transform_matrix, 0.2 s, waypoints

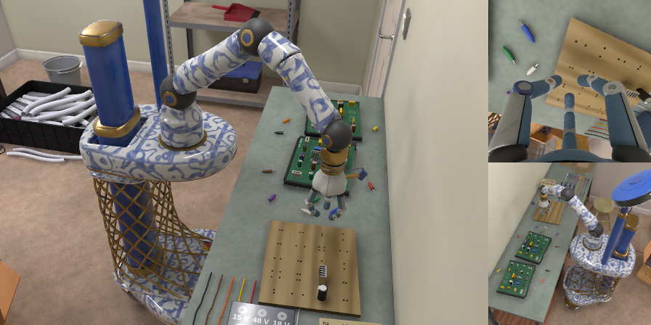R 545 -221 103, 1 1 -100, -10 -99 -1, 29, tips 0 -22 147, 19 12 147, -19 11 146. Base. Camera 512 -1126 940, -17 78 -61, 98 22 0
matrix: 0.995 -0.102 0.007 0.545 -0.102 -0.995 0.009 -0.221 0.006 -0.009 -1.000 0.103; gripper: 0.029; thumb: 0.000 -0.022 0.147; index: 0.019 0.012 0.147; middle: -0.019 0.011 0.146
base: 0.000 0.000 0.000

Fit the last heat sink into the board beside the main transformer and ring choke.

matrix: 0.998 -0.058 0.007 0.549 -0.058 -0.998 0.000 -0.280 0.007 0.000 -1.000 0.101; middle: -0.020 0.011 0.146
